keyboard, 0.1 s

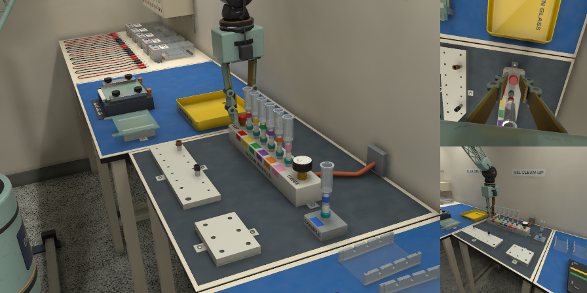R 26 513 1268, 1 100 1, 93 -1 36, 35. Base. Camera 600, -3 44 90, 100 7 0

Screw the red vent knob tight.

> q9
